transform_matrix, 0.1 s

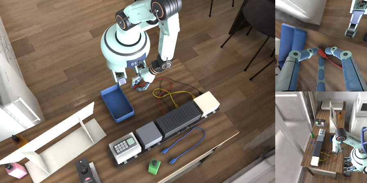R 234 -104 22, -19 -61 -77, 21 74 -64, 27, tips 0 -22 146, 18 11 146, -19 11 146. Base. Camera 882 -468 1190, -44 26 -86, 50 87 0
matrix: -0.958 0.214 -0.191 0.234 0.286 0.739 -0.610 -0.104 0.010 -0.639 -0.769 0.022; gripper: 0.027; thumb: 0.000 -0.022 0.146; index: 0.018 0.011 0.146; middle: -0.019 0.011 0.146
base: 0.000 0.000 0.000

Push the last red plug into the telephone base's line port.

matrix: -0.958 0.214 -0.190 0.234 0.286 0.739 -0.610 -0.103 0.010 -0.638 -0.770 0.020; gripper: 0.029; thumb: 0.000 -0.022 0.147; index: 0.019 0.011 0.146; middle: -0.020 0.011 0.147
